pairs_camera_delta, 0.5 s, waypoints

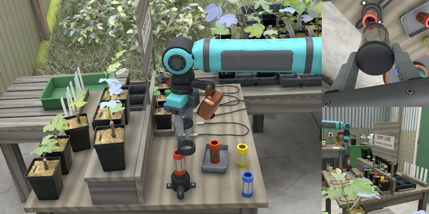R 71 55 1141, 9 85 52, 50 -49 71, 50. Camera 893, -9 -85 -52

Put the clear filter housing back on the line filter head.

position x=-24 y=+0 z=+10 rotation rx=+0.1 ry=-1.5 rz=-0.4 grip=-10
